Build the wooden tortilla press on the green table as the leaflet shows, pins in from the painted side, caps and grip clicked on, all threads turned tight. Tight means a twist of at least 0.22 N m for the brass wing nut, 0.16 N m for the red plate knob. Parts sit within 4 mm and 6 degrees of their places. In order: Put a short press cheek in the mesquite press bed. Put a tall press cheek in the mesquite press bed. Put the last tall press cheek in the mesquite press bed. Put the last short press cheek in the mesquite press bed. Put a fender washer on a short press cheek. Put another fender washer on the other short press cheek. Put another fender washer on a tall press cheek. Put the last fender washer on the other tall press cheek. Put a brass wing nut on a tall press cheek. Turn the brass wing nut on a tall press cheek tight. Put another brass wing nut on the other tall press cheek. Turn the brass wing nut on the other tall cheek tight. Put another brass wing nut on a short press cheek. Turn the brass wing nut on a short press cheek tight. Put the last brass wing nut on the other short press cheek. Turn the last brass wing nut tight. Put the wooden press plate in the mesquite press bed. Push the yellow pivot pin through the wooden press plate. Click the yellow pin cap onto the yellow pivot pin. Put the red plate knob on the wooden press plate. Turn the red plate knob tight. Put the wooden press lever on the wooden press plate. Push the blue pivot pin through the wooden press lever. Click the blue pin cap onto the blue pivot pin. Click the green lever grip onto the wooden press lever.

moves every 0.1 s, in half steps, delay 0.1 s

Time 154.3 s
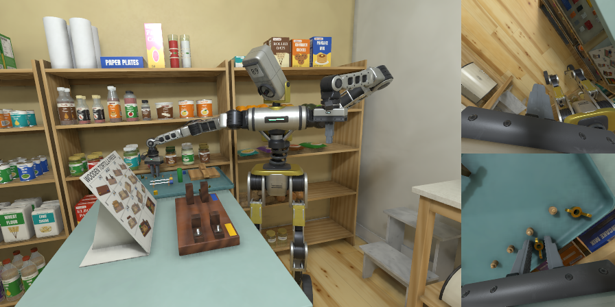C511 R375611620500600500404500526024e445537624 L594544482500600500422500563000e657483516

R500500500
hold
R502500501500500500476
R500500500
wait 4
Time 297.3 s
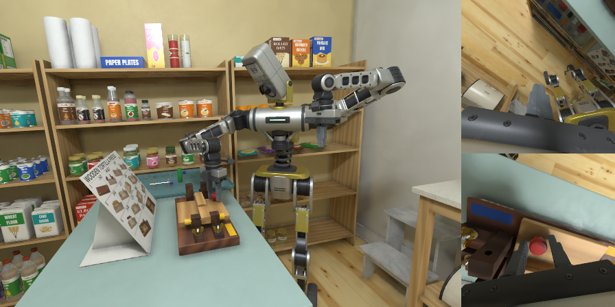C511 R480597483499600500579501438038e447549546 L581544466500600500434500575000e650488487

R500500500500392500500
R500500500500394500500
R500500500500394500500
R500500500502394501500
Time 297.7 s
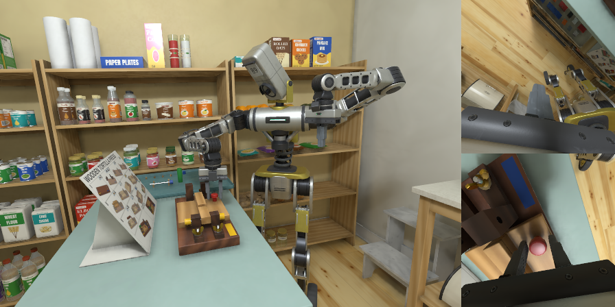C511 R480597483500600500599500512038e446546546 L581544466500600500434500575000e650488487

R498500499502394501500
R500500500500394500500
R500500500500394500500e496484500
R500500500500394500500
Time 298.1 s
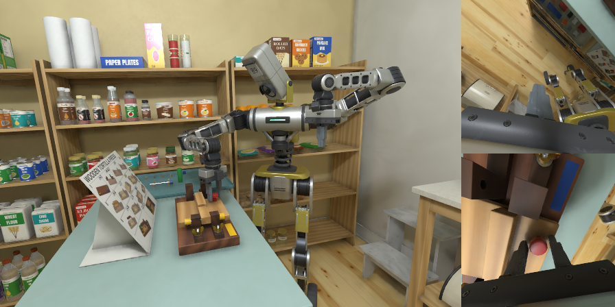C511 R480597483500600500562500578038e446544546 L581544466500600500434500575000e650488487

R500498500500394500500
R500500500500394500500
R500500500499394502500
R500500500499394502500
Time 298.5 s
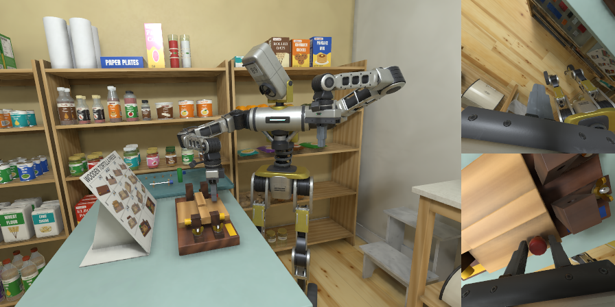C511 R480597483500600500489500599038e445542546 L581544466500600500434500575000e650488487

R500500500502392501500
R500500500502392501500
R500500500500394500500e497484498
R500500500500394500500
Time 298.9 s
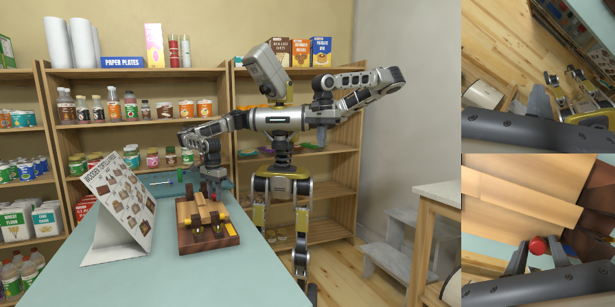C511 R480597483499600500422499562038e445541545 L581544466500600500434500575000e650488487

R500500500500394500500
R500500500500394500500
R500500500500402500500
R500500500500438500500
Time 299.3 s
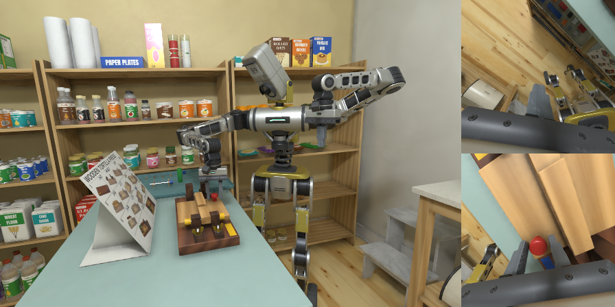C511 R480597483500600499401500490038e444538545 L581544466500600500434500575000e650488487

R500502500500476500500
hold
hold
R500500500500502500462
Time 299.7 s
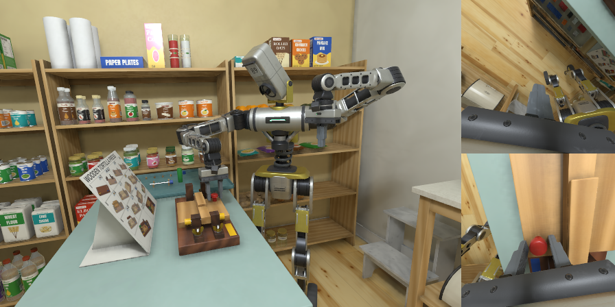C511 R480597483500600499407500462038e444538545 L581544466500600500434500575000e650488487

hold
hold
hold
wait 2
R500500500500542500500
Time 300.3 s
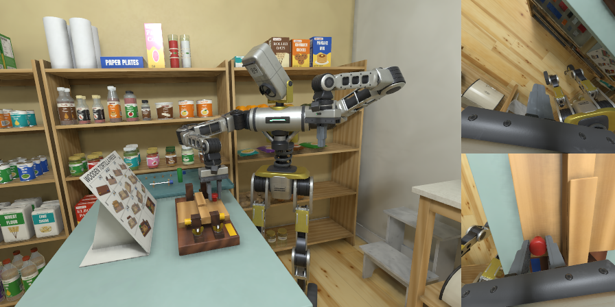C511 R480597483500600499407500463028e444538545 L581544466500600500434500575000e650488487

R500500500500586500500
R500500500500606500500
R500500500500606500500e500500500
R500500500500606500500
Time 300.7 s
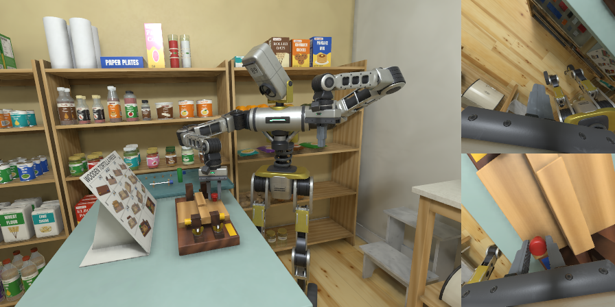C511 R480597483499600500401500512028e444540546 L581544466500600500434500575000e650488487

R500500500500606500500
R500500500498606499500
R500500500498606499500
R500500500498606499500
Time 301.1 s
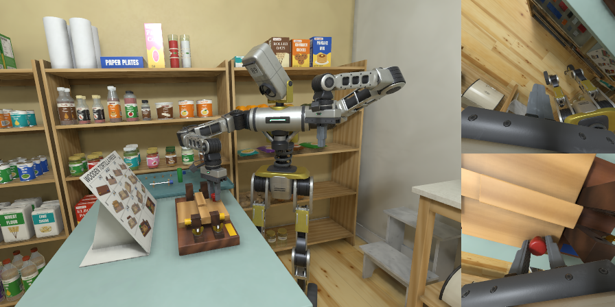C511 R480597483499600500438500578028e445541545 L581544466500600500434500575000e650488487

R500498500498606499500
R500498500498606499500
R500498500498606499500e501506503
R500498500498606499500
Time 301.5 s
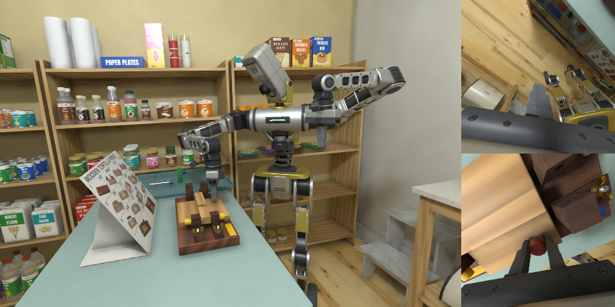C511 R480597483499600500510500599028e445543546 L581544466500600500434500575000e650488487

R500498500497606501500
R500498500497608501500
R500498500497608501500e501506503
R500498500497606501500
